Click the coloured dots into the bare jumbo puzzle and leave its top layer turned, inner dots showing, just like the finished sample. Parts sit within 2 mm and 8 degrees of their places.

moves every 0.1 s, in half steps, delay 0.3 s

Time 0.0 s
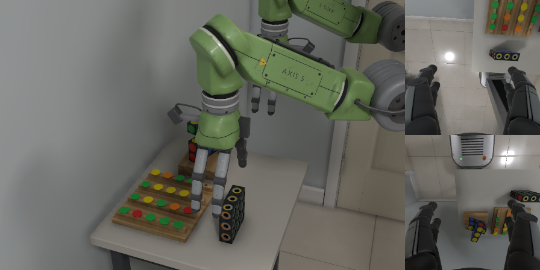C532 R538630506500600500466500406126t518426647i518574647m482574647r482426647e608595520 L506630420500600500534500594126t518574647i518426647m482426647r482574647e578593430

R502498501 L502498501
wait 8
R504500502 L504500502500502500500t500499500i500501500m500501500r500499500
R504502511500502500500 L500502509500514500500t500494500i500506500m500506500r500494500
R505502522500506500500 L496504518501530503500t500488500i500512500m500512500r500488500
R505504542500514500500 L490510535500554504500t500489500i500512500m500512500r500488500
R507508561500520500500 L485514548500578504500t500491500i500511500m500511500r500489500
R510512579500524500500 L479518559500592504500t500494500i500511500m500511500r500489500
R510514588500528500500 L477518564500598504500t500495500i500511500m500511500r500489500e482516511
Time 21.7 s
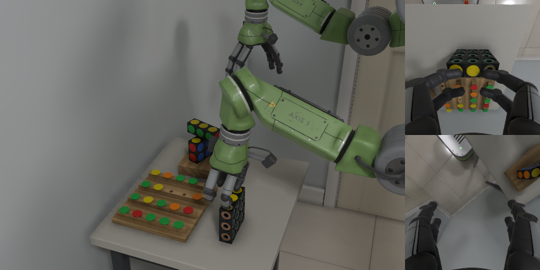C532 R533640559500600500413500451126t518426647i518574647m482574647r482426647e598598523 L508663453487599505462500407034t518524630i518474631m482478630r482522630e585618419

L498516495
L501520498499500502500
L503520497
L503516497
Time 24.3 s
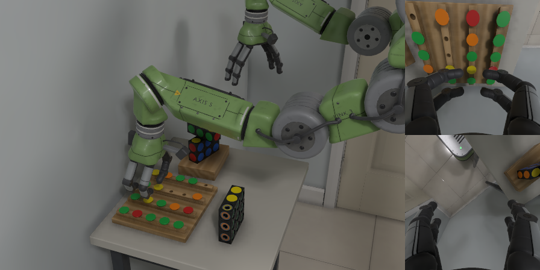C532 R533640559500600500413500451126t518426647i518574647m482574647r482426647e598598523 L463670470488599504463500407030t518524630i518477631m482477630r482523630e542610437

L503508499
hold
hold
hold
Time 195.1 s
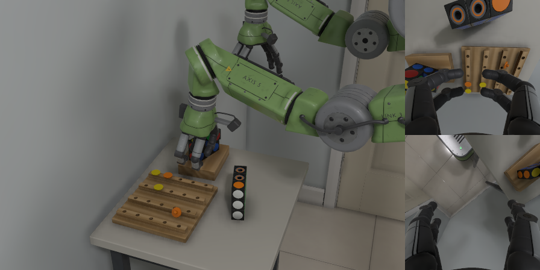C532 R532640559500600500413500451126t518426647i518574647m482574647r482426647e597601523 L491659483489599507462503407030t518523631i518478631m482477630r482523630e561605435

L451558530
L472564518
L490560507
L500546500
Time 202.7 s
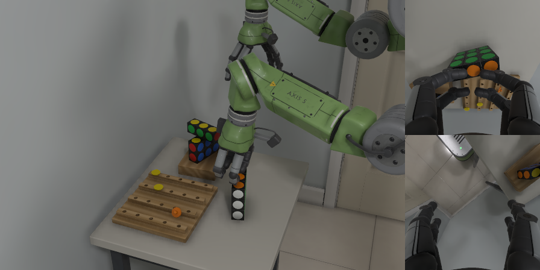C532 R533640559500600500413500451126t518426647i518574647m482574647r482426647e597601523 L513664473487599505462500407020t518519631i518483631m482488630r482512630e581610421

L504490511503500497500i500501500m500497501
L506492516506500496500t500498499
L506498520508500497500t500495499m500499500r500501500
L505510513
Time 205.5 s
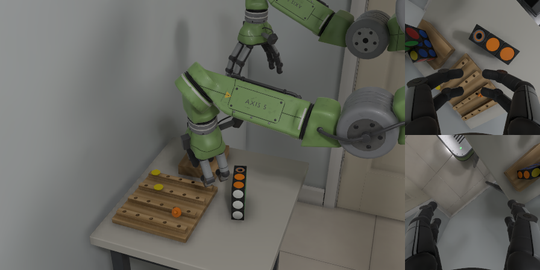C532 R533640559500600500413500451126t518426647i518574647m482574647r482426647e597601524 L498660470506595529548523415030t518523631i518477631m482477631r482523631e569604425

L457548478504448467500
L472548485501464478500
L490540493500482491500
L499528497
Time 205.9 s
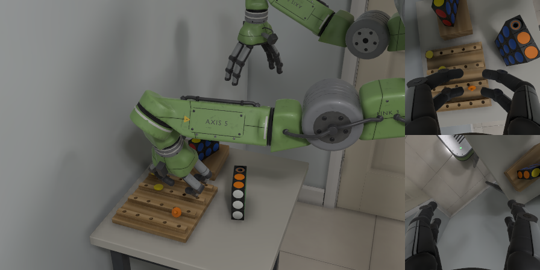C532 R533640559500600500413500451126t518426647i518574647m482574647r482426647e597601523 L485665465516590541588506452030t518523631i518477631m482477631r482523631e553599426

L504514500
L502504501
L502502501
hold
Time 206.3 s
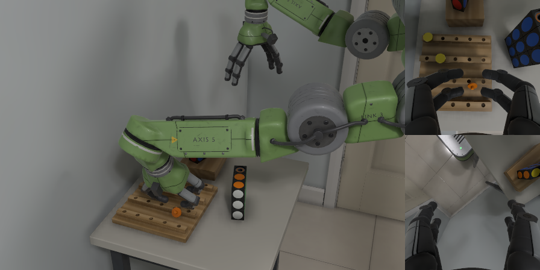C532 R533640559500600500413500451126t518426647i518574647m482574647r482426647e597601523 L483672464518588544593500463030t518523631i518477631m482477631r482523631e547601425

hold
hold
hold
L503500499
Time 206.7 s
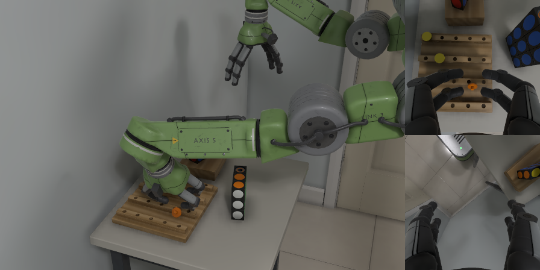C532 R533640559500600500413500451126t518426647i518574647m482574647r482426647e597601523 L483673464518588543593500463030t518523631i518477631m482477631r482523631e547601425

L503504499
L503516499
L503526499
L503526499
L502520501
hold
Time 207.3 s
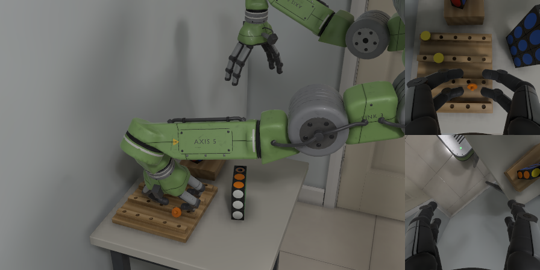C532 R533640559500600500413500451126t518426647i518574647m482574647r482426647e597601523 L483674464517588543593500463030t518523631i518477631m482477631r482523631e547602425

L503502499
L503500499
hold
hold
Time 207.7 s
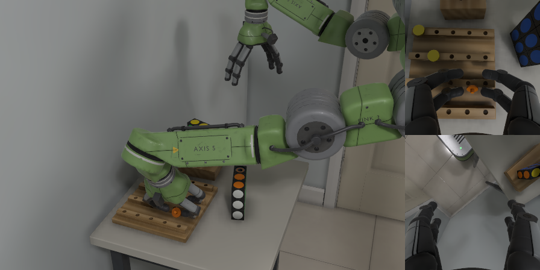C532 R533640559500600500413500451126t518426647i518574647m482574647r482426647e597601523 L483679464518588543593500463030t518523631i518477631m482477630r482523630e546604425

hold
L502500501
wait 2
L502502501t500495500i500505500m500505500r500495500
Lm500510500r500490500
Li500505500m500505500r500495500
Lt500497500i500505500m500505500r500495500
Li500505500m500498500r500500501
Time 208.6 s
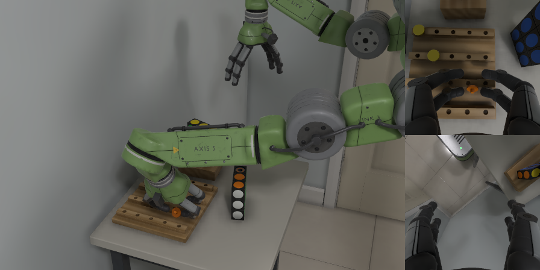C532 R533640559500600500413500451126t518426647i518574647m482574647r482426647e597601523 L483679464517588543593500463025t518520631i518479631m482479630r482521630e546604425

Lt500497500r500500501
Lt500496500r500501500
Lt500500499i500502499m500503499r500497499
Lt500498498i500505497m500508497r500493497
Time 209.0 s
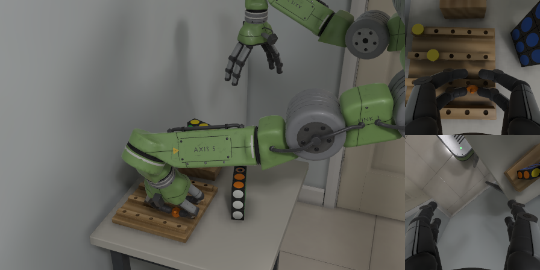C532 R533640559500600500413500451126t518426647i518574647m482574647r482426647e597601523 L483679464517588543593500463015t518517631i518485631m482483630r482517631e546604425

Lt500498498i500506497m500509497r500492497
hold
hold
L502494501
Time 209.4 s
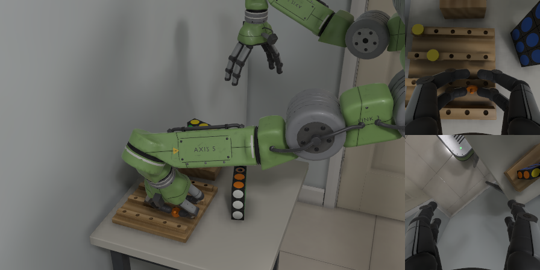C532 R533640559500600500413500451126t518426647i518574647m482574647r482426647e597601523 L483679464517588543593500463009t518514630i518489629m482483630r482516630e546604425

L502486501
L502474501
L503466499
L503470499
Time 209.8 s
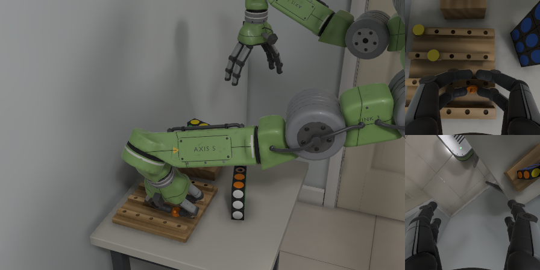C532 R533640559500600500413500451126t518426647i518574647m482574647r482426647e597601523 L483678464517588543593500463004t518512629i518492628m482484631r482516631e546604425

L503476499
hold
hold
L500498500
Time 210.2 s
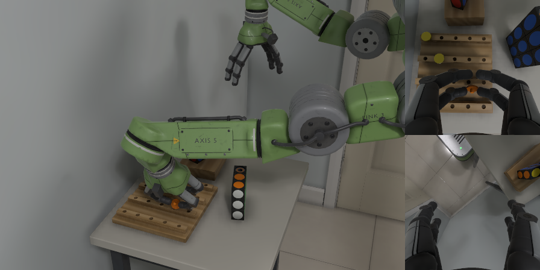C532 R533640559500600500413500451126t518426647i518574647m482574647r482426647e597601523 L483673464517588543593500463004t518512629i518492628m482484631r482516631e547602425

hold
hold
L503486499
L505466503501500503500
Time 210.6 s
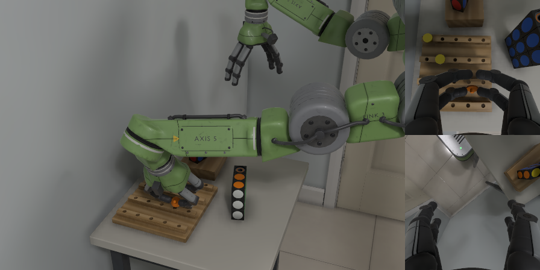C532 R533640559500600500413500451126t518426647i518574647m482574647r482426647e597601523 L483672464517588543593500463004t518512629i518492628m482484631r482516631e547601425

L511438509507510514500
L521418516509524528500
L529412522512538541500
L532422526512548550500
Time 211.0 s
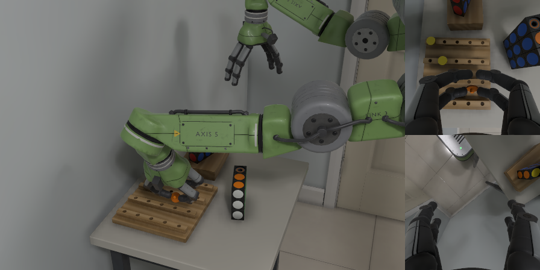C532 R532640559500600500413500451126t518426647i518574647m482574647r482426647e597601523 L483667464516588544593502462004t518512629i518492628m482484631r482516631e548600425

L533450528512554556500
L531478528508556559500
L532498526504556559500
L529506524501554560500
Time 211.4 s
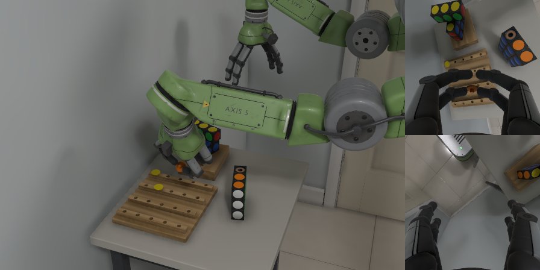C532 R533640559500600500413500451126t518426647i518574647m482574647r482426647e597601523 L488650470501588548573532440004t518512629i518492628m482484631r482516631e561599424

L529510524498554561500
L528510526493554563500
L524508524488554565500
L522508523485552566500
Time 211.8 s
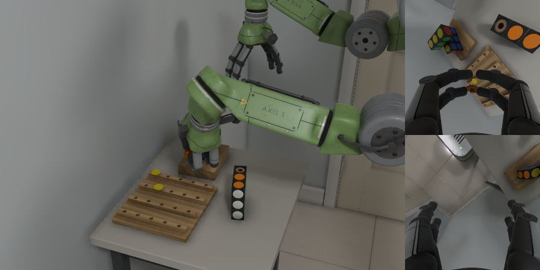C532 R533640559500600500413500451126t518426647i518574647m482574647r482426647e597601523 L494650475483584552525554420004t518512629i518492628m482484631r482516631e576605422

L520508523482552567500
L518508524478552567500
L517506521473552569500
L518506517470552570500
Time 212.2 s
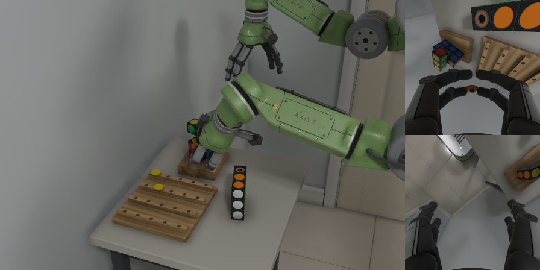C532 R533640559500600500413500451126t518426647i518574647m482574647r482426647e597601523 L498652481466578553468544416004t518512629i518492628m482484631r482516631e588611417

L520502514466550570500
L519500511460548572500
L521498507456546572500
L522496506453544573500
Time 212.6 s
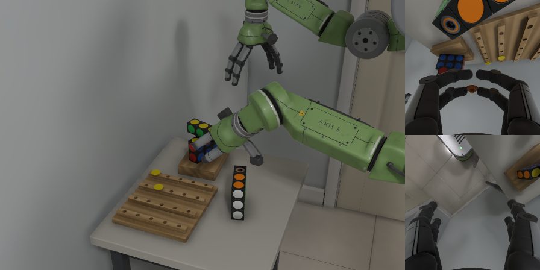C532 R533640559500600500413500451126t518426647i518574647m482574647r482426647e597601524 L501653485450568553427500431004t518512629i518492628m482484631r482516631e596615412

L522492504449542573500
L524490505444540573500
L526488505440538574500
L527486508436534572500
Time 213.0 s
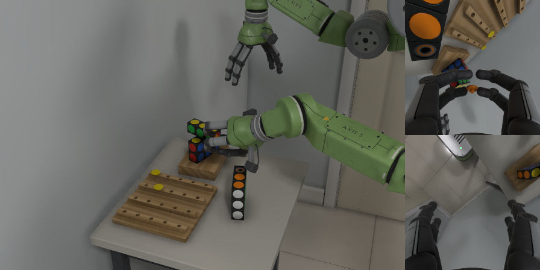C532 R533640559500600500413500451126t518426647i518574647m482574647r482426647e597601524 L504652487435556551425442467004t518512629i518492628m482484631r482516631e601617404

L531484510432530572500
L532484512427528572500
L534488513423524570500
L535496514422520570500
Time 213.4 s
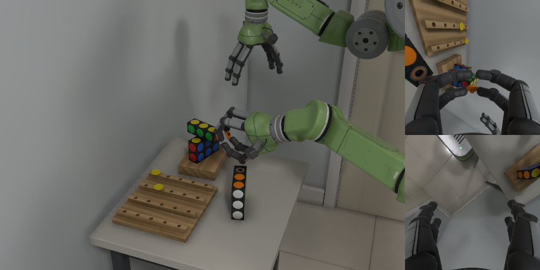C532 R533640559500600500413500451126t518426647i518574647m482574647r482426647e597601524 L509649489423542548463409519004t518512629i518492628m482484631r482516631e600618395

L538518518420516569500
L542542519418514568500
L539562520419508562500
L534574518427504552500
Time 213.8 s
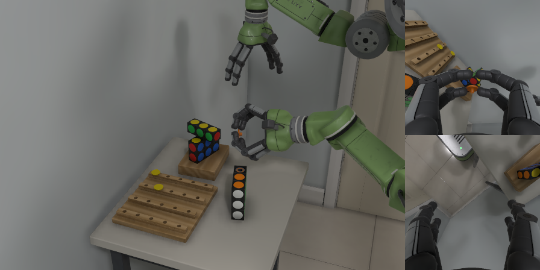C532 R533640559500600500413500451126t518426647i518574647m482574647r482426647e597601524 L516647492413527542512430570004t518512629i518492628m482484631r482516631e592620392

L525576514446502537500
L515572505467502520500
L506562501485502509500
L503552499
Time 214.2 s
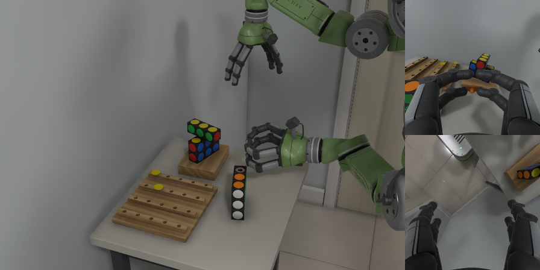C532 R533640559500600500413500451126t518426647i518574647m482574647r482426647e597601524 L523661496407511536534488593004t518512629i518492628m482484631r482516631e584625400

L501542498
L501534498
L501526498
L503518499
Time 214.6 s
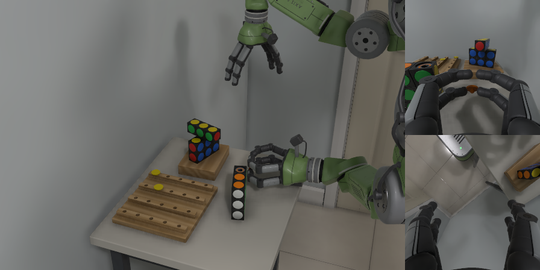C532 R533640559500600500413500451126t518426647i518574647m482574647r482426647e597601524 L525673497407509535536500593004t518512629i518492628m482484631r482516631e583628407

L503508499
hold
L501500498
hold
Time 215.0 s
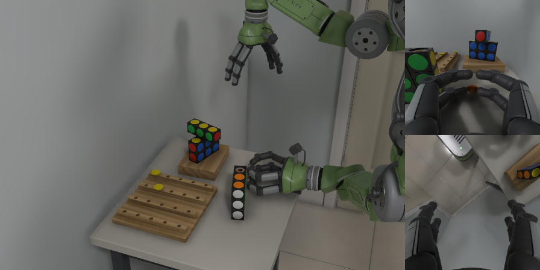C532 R533640559500600500413500451126t518426647i518574647m482574647r482426647e597601524 L525678497407509536536500593004t518512629i518492628m482484631r482516631e583629410

hold
Lt500502500i500496501m500504497r500496497
L501500498t500507501i500490502m500498499r500502499
Lt500510502i500486503m500494500r500506500
Li500488502m500493500r500507500
L503500499m500495501
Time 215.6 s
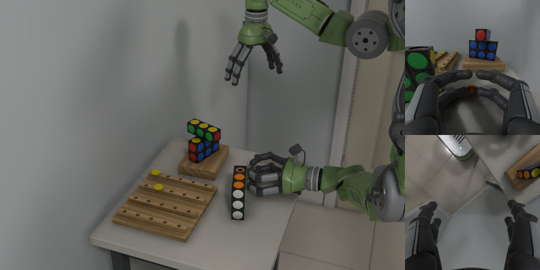C532 R533640559500600500413500451126t518426647i518574647m482574647r482426647e597601524 L525678497407510536536500593007t518513629i518491628m482483630r482516631e583629410

hold
Lr500501500
L500496500
L501488498
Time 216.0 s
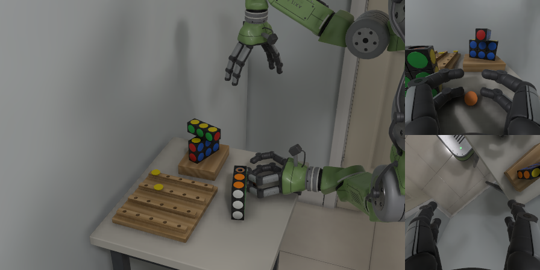C532 R533640559500600500413500451126t518426647i518574647m482574647r482426647e597601524 L525679496407510536536500593029t518522631i518478630m482477631r482523630e583629410

L503478499
L503470499
L502464501
L501472498
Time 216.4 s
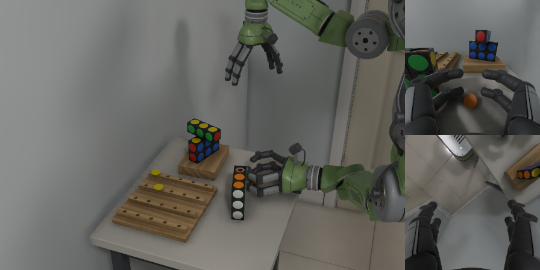C532 R533640559500600500413500451126t518426647i518574647m482574647r482426647e597601524 L525677496407510535536500593030t518523631i518477631m482477631r482523630e583629410

L501484498
hold
hold
hold
